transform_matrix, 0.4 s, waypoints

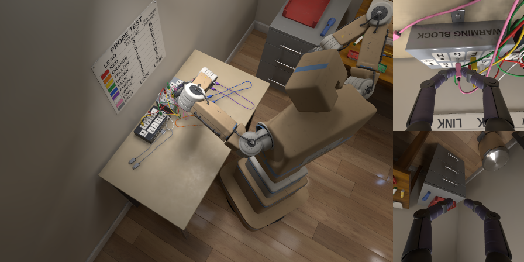R 384 -373 157, 53 -27 -80, 45 89 0, 21, tips 0 -19 146, 0 18 146. L 566 352 97, 61 37 -70, -51 86 1, 6, tips 0 12 145, 0 -11 145. Base. Camera -260 643 1389, 39 -19 -90, -47 -88 -2
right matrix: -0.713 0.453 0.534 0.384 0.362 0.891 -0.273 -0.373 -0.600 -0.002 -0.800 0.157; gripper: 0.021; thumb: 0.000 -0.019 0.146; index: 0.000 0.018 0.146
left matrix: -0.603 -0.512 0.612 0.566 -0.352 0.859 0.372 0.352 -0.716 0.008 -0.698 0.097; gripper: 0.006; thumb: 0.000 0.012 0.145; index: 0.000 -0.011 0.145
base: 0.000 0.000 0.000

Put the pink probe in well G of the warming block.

right matrix: -0.713 0.453 0.534 0.383 0.362 0.891 -0.274 -0.373 -0.600 -0.002 -0.800 0.157; gripper: 0.020; thumb: 0.000 -0.020 0.146; index: 0.000 0.019 0.146
left matrix: -0.601 -0.512 0.614 0.566 -0.350 0.859 0.373 0.351 -0.718 0.009 -0.696 0.087; gripper: 0.000; thumb: 0.000 -0.004 0.138; index: 0.000 0.011 0.135
